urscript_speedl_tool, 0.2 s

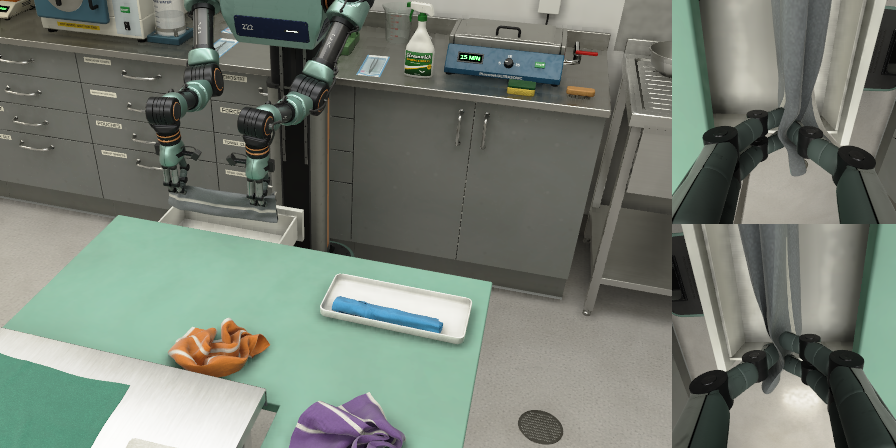R -410 974 1660, 6 99 8, -28 9 -96, 0, tips 0 -12 146, 12 4 147, -12 5 146. L -188 973 1596, -1 100 10, 27 -9 96, 0, tips 0 9 145, 12 -4 147, -12 -4 146. Base. Camera 1884, 1 55 84, 100 -1 0

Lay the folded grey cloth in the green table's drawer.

speedl(in_tool([-0.012, -0.051, 0.100, 0.10, 0.02, 0.00]), a=5) # right
rq_move(255) # right
set_thumb([0.000, 0.000, 0.000]) # right
set_index([0.000, 0.000, 0.000]) # right
set_middle([0.000, 0.000, 0.000]) # right
speedl(in_tool([0.009, 0.052, 0.101, -0.11, 0.02, 0.00]), a=5) # left
rq_move(255) # left
set_thumb([0.000, 0.000, 0.000]) # left
set_index([0.000, 0.000, 0.000]) # left
set_middle([0.000, 0.000, 0.000]) # left
set_base([0.000, 0.000, 0.00])
